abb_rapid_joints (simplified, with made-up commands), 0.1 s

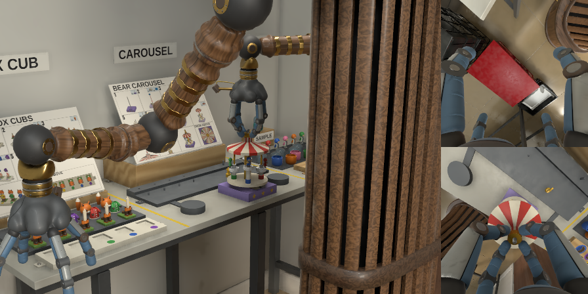R joints 58 73 -101 120 70 -89 160, 563 -233 1019, 0 0 -100, -12 -99 0, 31, tips 0 -25 178, 26 0 179, 0 26 178, -25 0 178. L joints -4 42 101 116 -42 -102 -23, 249 653 900, 0 0 -100, 0 -100 0, 195, tips 0 110 179, 110 0 179, 0 -110 179, -110 0 179. Torso joints 485. Base. Camera -886 1140 1487, 73 -63 -25, -65 -76 0
T_ROB_R: MoveAbsJ [58.4,73.4,-101.4,119.7,69.8,-88.8,159.8], v10, fine, tool0;
T_ROB_R: g_MoveTo 31.4;
T_ROB_R: Set_thumb [0.0,-25.5,178.1];
T_ROB_R: Set_index [25.6,0.1,178.5];
T_ROB_R: Set_middle [0.2,25.5,177.8];
T_ROB_R: Set_ring [-24.9,0.2,178.1];
T_ROB_L: MoveAbsJ [-3.5,42.4,101.4,116.5,-42.4,-102.1,-22.6], v10, fine, tool0;
T_ROB_L: g_MoveTo 195.4;
T_ROB_L: Set_thumb [0.0,109.7,178.8];
T_ROB_L: Set_index [109.8,0.0,178.8];
T_ROB_L: Set_middle [0.0,-109.8,178.8];
T_ROB_L: Set_ring [-109.8,0.0,178.8];
Set_torso [485.1];
Set_base [0.0,0.0,0.0];

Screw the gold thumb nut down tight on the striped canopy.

T_ROB_R: MoveAbsJ [58.1,74.8,-102.2,119.7,70.6,-87.4,148.8], v60, fine, tool0;
T_ROB_R: g_MoveTo 32.6;
T_ROB_R: Set_thumb [0.0,-25.9,178.1];
T_ROB_R: Set_index [26.4,0.1,178.6];
T_ROB_R: Set_middle [0.2,26.5,178.8];
T_ROB_R: Set_ring [-26.1,0.2,178.3];
Set_base [-0.1,0.0,0.0];
